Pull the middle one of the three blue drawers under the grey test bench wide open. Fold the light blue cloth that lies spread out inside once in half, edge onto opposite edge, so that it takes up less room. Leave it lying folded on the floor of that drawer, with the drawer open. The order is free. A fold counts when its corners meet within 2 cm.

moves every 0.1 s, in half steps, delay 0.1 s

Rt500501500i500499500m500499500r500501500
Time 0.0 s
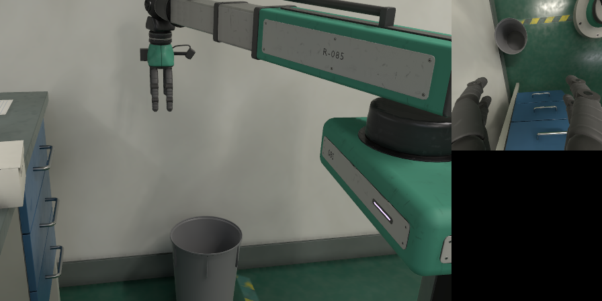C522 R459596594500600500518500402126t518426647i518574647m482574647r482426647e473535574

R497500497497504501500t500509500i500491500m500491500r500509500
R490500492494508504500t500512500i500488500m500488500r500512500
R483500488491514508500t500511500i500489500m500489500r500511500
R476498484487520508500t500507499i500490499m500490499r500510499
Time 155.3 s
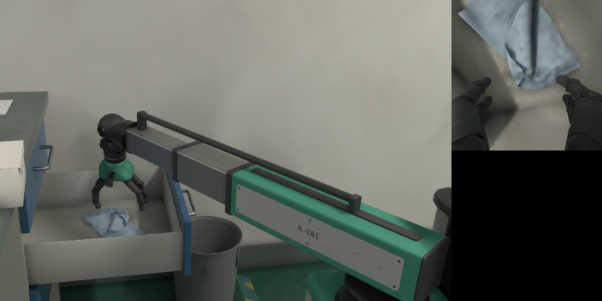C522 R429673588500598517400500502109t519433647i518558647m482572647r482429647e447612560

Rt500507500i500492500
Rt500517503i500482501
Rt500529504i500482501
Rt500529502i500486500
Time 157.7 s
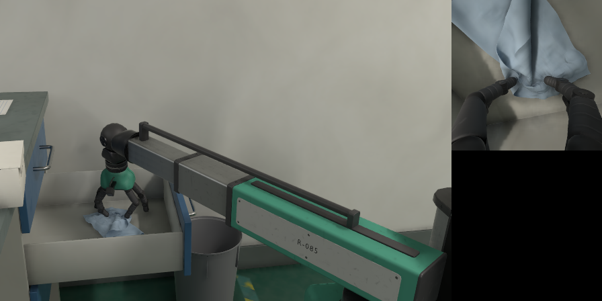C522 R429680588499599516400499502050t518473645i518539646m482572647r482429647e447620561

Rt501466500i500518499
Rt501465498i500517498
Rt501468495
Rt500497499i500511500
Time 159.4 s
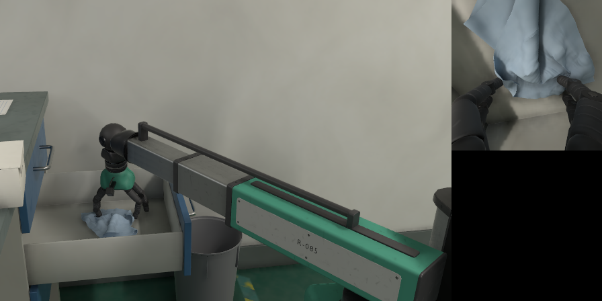C522 R429680588500599516400500502087t518455646i518558646m482572647r482429647e447620561

R497474501e500472494
R502460501t500504500e500462494
R500464500e501466496
R500480500e501480498
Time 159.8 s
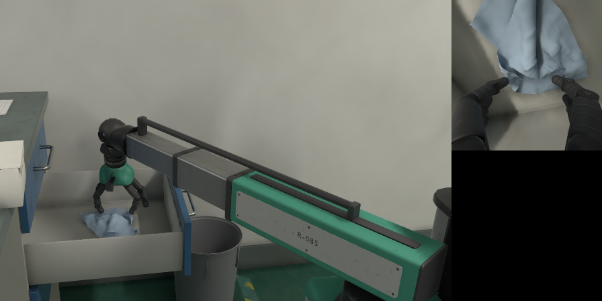C522 R429675588500599517400500502070t518464646i518550648m482572647r482429647e447615560

hold
hold
R501500496500512500500
R503500492500524500500
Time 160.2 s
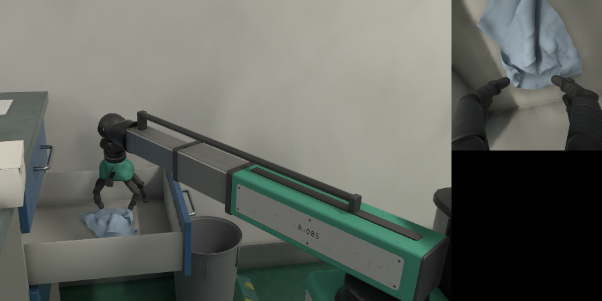C522 R429673588500599517400500502068t518465646i518549648m482572647r482429647e447612560

R503500491498530499500
R505500491496534499500
R505500491498534499500
R505500491499534497500
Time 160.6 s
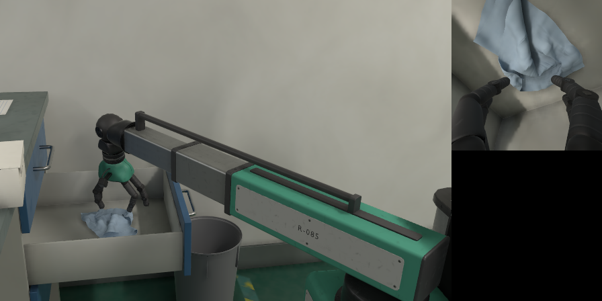C522 R430673586504599515403500524068t518465646i518549648m482572647r482429647e445612560

R505502491498534499500
R503502491498534499500
R505500491496534499500
R504500493496532499500
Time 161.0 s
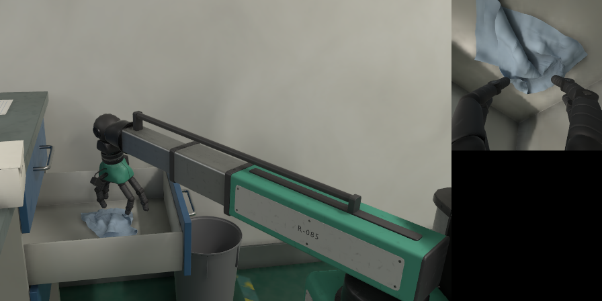C522 R431673584509599513412502548068t518465646i518549648m482572647r482429647e444612559

R505500491498530499500
R503500492498528499500
R501500496498516499500
hold
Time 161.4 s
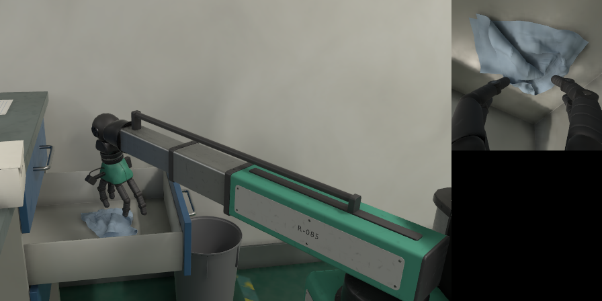C522 R432673582512599508426503567068t518465646i518549648m482572647r482429647e443612560

hold
Rt501512500i500483499m500495500r500506500
Ri500482499m500491502
Ri500483499m500491502r500506500
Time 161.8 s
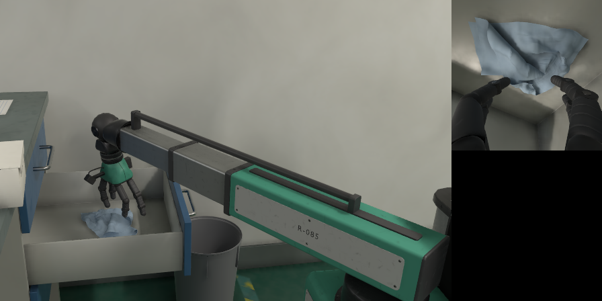C522 R432673582512599508427504568061t518468646i518545648m482571647r482431647e443612560

Rt500503500i500487499m500491501r500507500
Ri500489499m500493500r500507500
Ri500492500m500493500r500507500
Rm500493500r500506500
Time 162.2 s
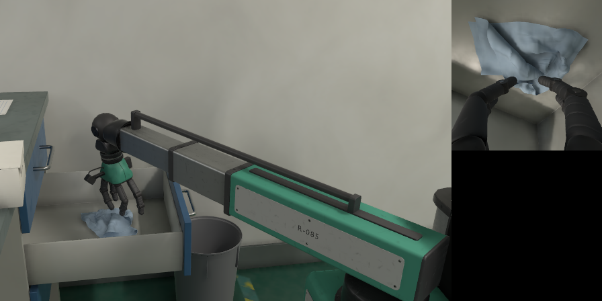C522 R432673582512599508427504568033t519477646i518525647m482559648r482440647e443612560

Rm500493499
Rm500494499
Rm500494499
Rm500495499
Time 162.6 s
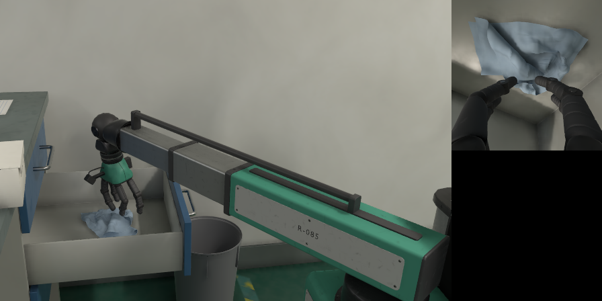C522 R432673582512599508427504568028t519477646i518521647m482550647r482445647e443612560

hold
hold
R504502501497488501500
R506502502496474501500
R508502503493468502500
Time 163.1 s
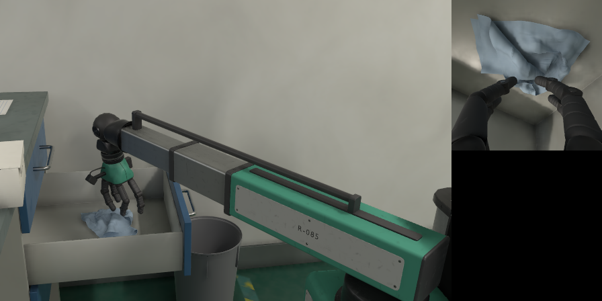C522 R432673582511599507423504563028t519477646i518521647m482546647r482445647e443612561

R508500503491466501500
R508500503491466501500
R506502502491466501500
R508502503491466503500
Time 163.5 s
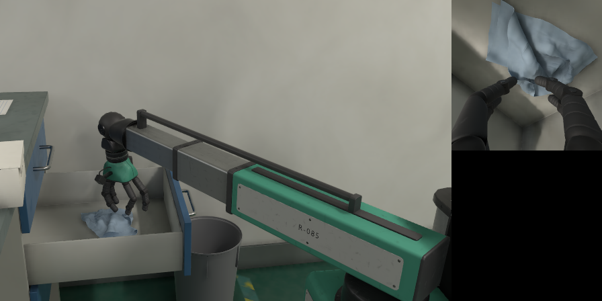C522 R434674583509600503409506541028t519477646i518521647m482546647r482445647e446612563

R507500504491464503500
R507500504491464501500
R507500504491466501500
R508500503491466501500
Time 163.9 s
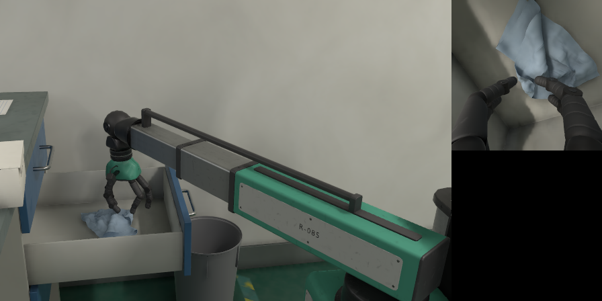C522 R435674583507600499401507515028t519477646i518521647m482546647r482445647e449612566

R508498503493466502500
R506498502493468502500
R506500502493472502500
R503500503496482501500
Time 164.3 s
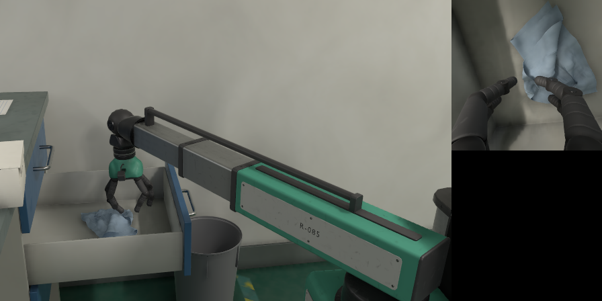C522 R437674584506600494401505489028t519477646i518521647m482546647r482445647e450612569

hold
R500500500
hold
R500502500
R500510500e502510501
R500524500e502524501
